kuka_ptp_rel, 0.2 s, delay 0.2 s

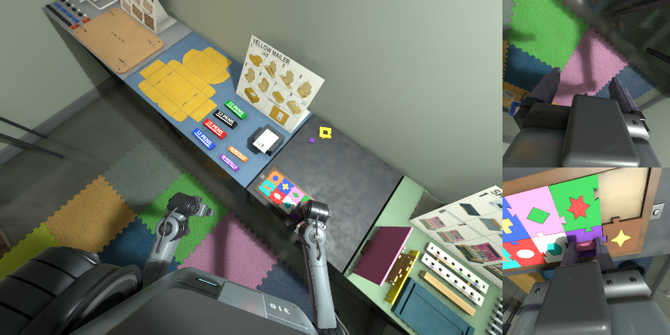R joints -18 7 -18 114 18 -94 26, 310 -187 31, 0 0 -100, -42 -91 0, 36. L joints -41 -3 3 132 -6 -90 1, 200 250 59, 0 0 -100, 0 -100 0, 94. Torso joints 490. Base. Camera 210 15 835, 30 9 -95, 29 -96 0

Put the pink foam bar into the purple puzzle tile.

R: PTP_REL {A1 -0.02, A2 -0.14, A3 0.07, A4 -0.39, A5 -0.02, A6 0.37, A7 -0.10}
R: GRIP(49.8)
